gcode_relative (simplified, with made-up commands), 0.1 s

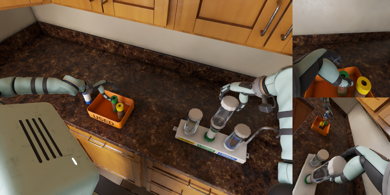R 550 -305 300, 0 0 -100, 43 90 0, 50, tips 13 7 104, 17 70 105, 3 70 105. L 498 186 140, 14 -70 -70, -98 -20 1, 56, tips 12 -4 104, 17 -73 105, 3 -74 105. Base. Camera 78 -210 777, 57 29 -77, 46 -89 1

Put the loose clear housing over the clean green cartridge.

T1 G91 G1 X0.2 Y-0.4 Z-14.1 A0.3 B0.0 C3.7 S35.7
T2 G91 G1 X0.0 Y0.0 Z0.0 A0.0 B0.0 C0.0 S55.8
